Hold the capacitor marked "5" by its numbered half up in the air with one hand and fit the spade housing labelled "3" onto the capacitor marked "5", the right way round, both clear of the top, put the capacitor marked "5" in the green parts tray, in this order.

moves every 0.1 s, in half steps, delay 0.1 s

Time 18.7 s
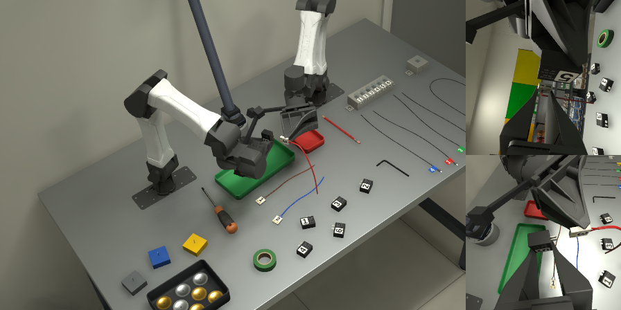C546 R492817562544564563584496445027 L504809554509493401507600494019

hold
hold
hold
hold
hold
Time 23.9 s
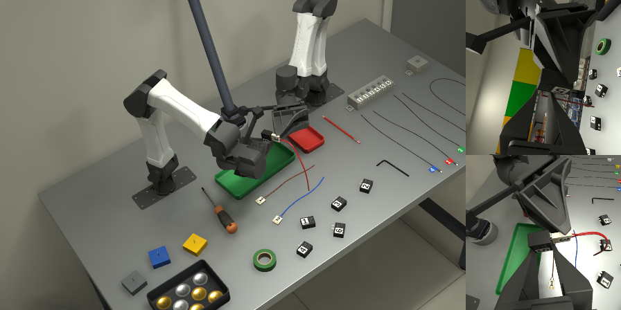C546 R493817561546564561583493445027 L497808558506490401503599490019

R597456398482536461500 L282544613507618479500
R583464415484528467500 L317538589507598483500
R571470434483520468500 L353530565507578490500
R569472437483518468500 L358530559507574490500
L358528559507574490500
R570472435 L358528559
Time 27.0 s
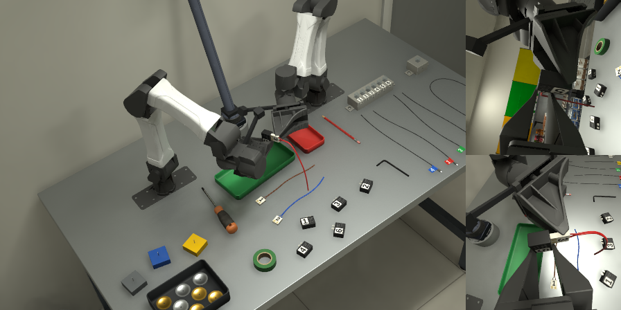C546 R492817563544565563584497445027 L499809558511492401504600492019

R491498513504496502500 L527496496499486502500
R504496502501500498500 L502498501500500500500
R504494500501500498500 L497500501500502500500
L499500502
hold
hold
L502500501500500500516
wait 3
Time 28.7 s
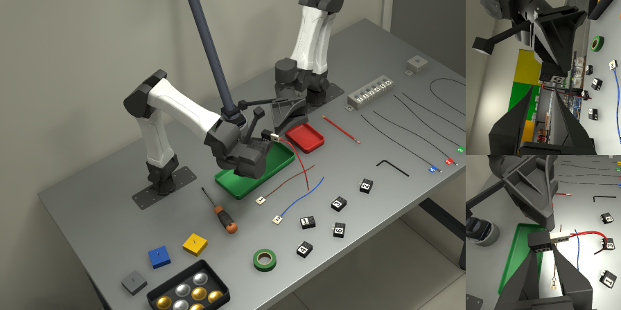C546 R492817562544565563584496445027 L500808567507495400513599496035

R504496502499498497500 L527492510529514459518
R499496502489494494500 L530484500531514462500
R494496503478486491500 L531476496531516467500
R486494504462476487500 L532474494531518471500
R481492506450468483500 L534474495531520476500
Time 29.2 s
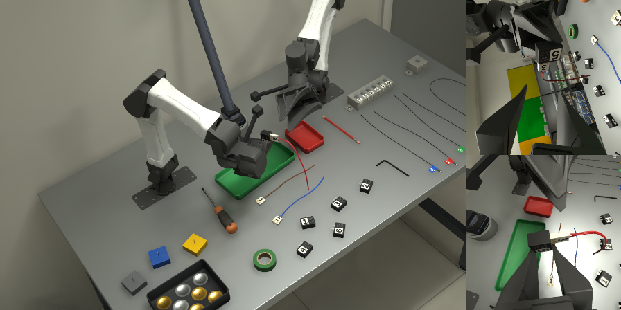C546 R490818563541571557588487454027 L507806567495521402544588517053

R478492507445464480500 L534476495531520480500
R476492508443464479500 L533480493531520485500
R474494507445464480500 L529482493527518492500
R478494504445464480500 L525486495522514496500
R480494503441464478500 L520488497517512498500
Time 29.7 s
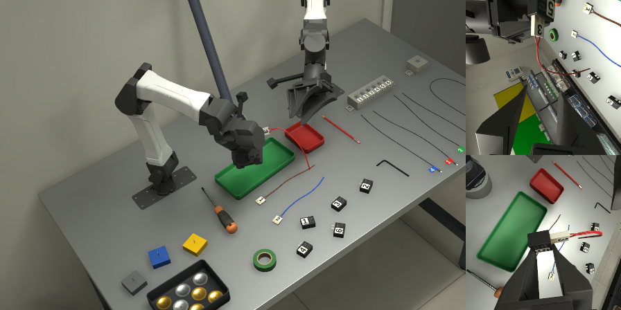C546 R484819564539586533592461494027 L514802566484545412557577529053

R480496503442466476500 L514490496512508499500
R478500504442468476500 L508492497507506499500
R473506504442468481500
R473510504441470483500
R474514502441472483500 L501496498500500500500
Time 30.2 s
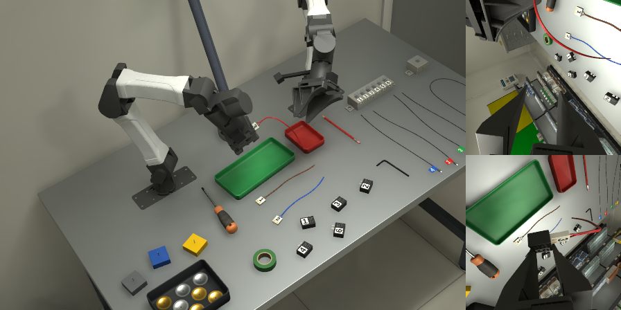C546 R479819565548588505581454537027 L516801566481550415559575530053

R472522501440474482500
R474534498441476487500
R473568490444482502500
R474602484450490517500
R475612480460496524500
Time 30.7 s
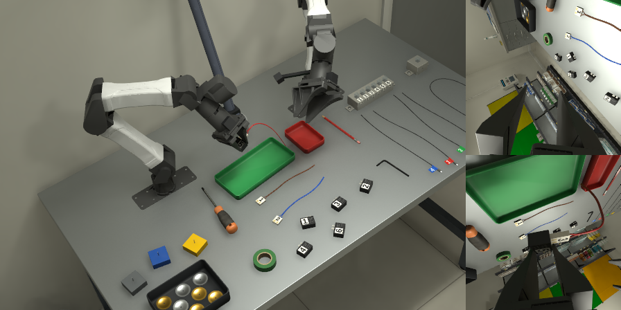C546 R472833564554579472567480571027 L516801565481550415559575530053

R479598480470498523500
R486574484477500517500
R489556487484500514500
R492534494
R497516496496500503500
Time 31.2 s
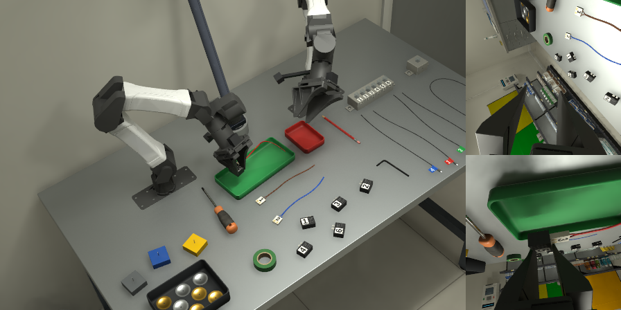C546 R468849560543580458568502573027 L516801565481550415559575530053

hold
hold
R500512500497498501500
R498522499
R496530498
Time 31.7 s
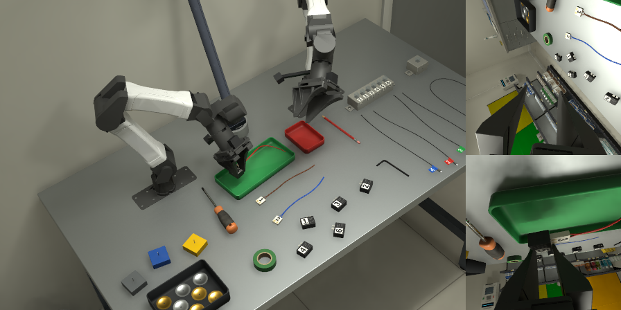C546 R468851561542580458568503574027 L516801565481550415559575530053

R499532497
R499534497
R499534497498498499500
R499530497
R500524500497498501500
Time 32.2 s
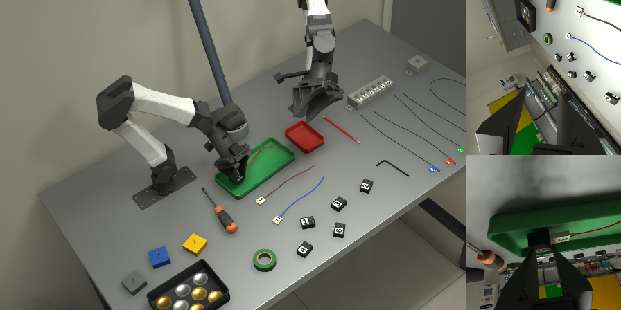C546 R468858560543580458567503574027 L516801565481550415559575530053

hold
R496512498
hold
hold
R493512501501500503514
hold
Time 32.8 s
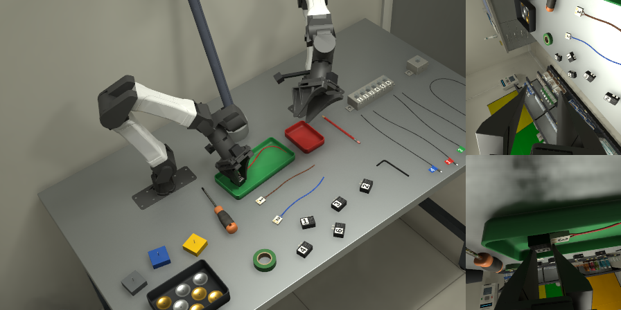C546 R469859560544579457567503574036 L516801565481550415559575530053

hold
hold
R496498500
R495482502
R493454505
R496420512501500498500
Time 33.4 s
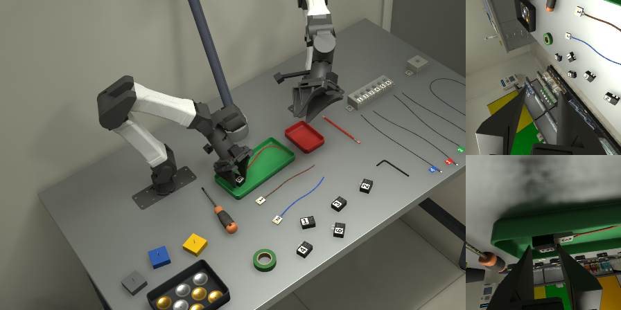C546 R466857560541580457567505574041 L516801565481550415559575530053

R497406519
R491412520
R484430517
R484444514
R491458509
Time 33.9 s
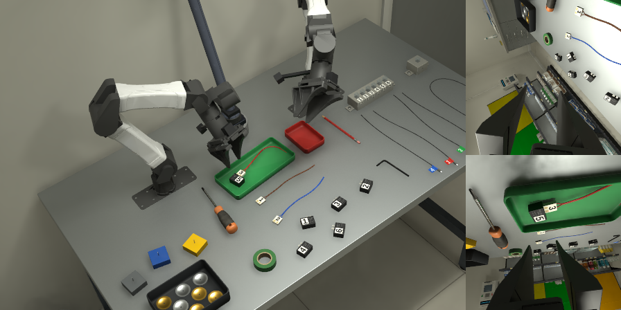C546 R464839564542580458567504574041 L516801565481550415559575530053

hold
R500488500
R500492500
hold
hold
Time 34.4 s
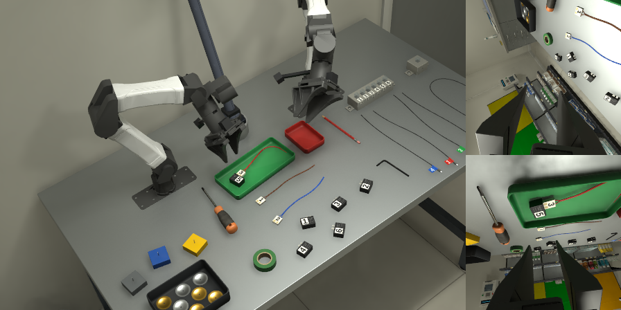C546 R463837565542580458567504574041 L516801565481550415559575530053

hold
hold
hold
hold
hold
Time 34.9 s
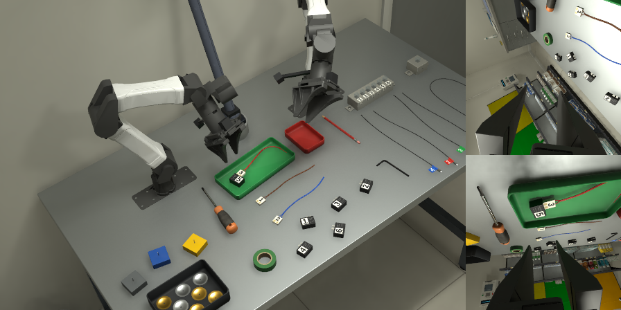C546 R463837565542580458567504574041 L516801565481550415559575530053

done
